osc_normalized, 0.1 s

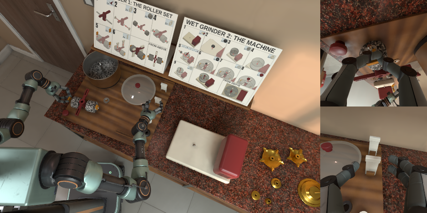R 517 -495 135, 85 -32 -42, -26 -95 18, 58, tips 0 -38 146, 12 37 146, -12 37 146. L 562 74 88, -15 -51 -85, 83 -53 17, 5, tips 0 15 146, 12 7 141, -12 -20 146. Base. Camera 15 -539 1300, 38 1 -92, 3 -100 0

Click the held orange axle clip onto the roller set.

[0.000, 0.000, 0.000, 0.000, 0.000, 0.000, 0.08, 0.000, 0.000, 0.000, 0.000, 0.000, 0.000, 0.000, 0.000, 0.000, -0.002, -0.007, -0.014, 0.000, 0.000, 0.000, 1.00, 0.000, 0.000, 0.000, 0.000, 0.000, 0.000, 0.000, 0.000, 0.000, 0.000, 0.000, 0.000]
